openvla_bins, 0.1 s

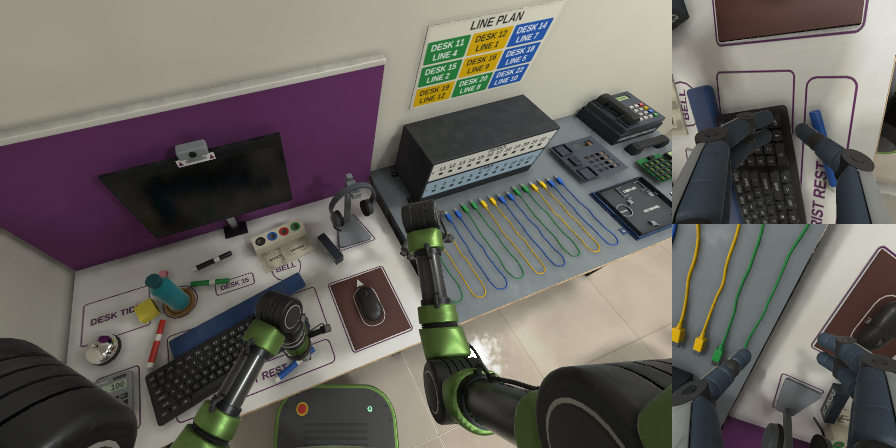R 236 58 919, 1 54 84, -59 68 -43, 72, tips 0 -45 145, 12 44 147, -12 44 147. L -85 303 841, 6 25 97, 26 93 -26, 25, tips 0 21 145, 12 -21 147, -12 -21 147. Base. Head 0 57. Camera 1689, 0 -54 -84

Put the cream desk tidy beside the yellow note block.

128 128 128 128 128 128 148 128 128 128 128 128 128 128 128 128 125 116 136 142 143 158 52 128 128 128 128 128 128 128 128 128 128 128 128 128 128
